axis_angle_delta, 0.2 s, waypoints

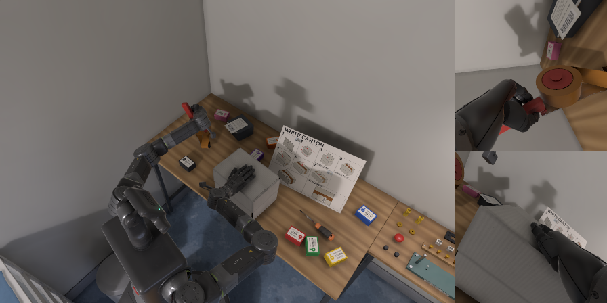R 505 146 938, 41 11 -91, 88 23 42, 30, tips 55 103 74, 27 144 97, 4 154 102, -18 145 97, -40 122 86. L 555 596 1013, -30 71 -64, -92 -39 0, 16, tips 17 -32 124, 19 -63 126, 3 -63 124, -13 -61 121, -28 -61 109. Base. Camera -23 -523 2273, 36 51 -78, 79 -61 -3

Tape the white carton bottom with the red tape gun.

right position: -0.1 -0.1 -0.6; rotation: -0.44 0.90 0.05 1.8; gripper: 2.8; thumb: -0.2 0.0 0.2; index: 0.0 -0.1 0.1; middle: 0.2 -0.4 0.4; ring: 0.1 -0.2 0.3; little: 0.0 0.1 -0.1
left position: 0.2 -0.5 2.0; rotation: 0.98 0.21 -0.05 1.8; gripper: 0.1; thumb: 0.0 -2.7 -1.1; index: 0.1 2.1 -0.8; middle: 0.0 0.5 -0.2; ring: 0.0 0.2 0.0; little: 0.0 0.1 0.0
base: 0.0 0.0 0.0
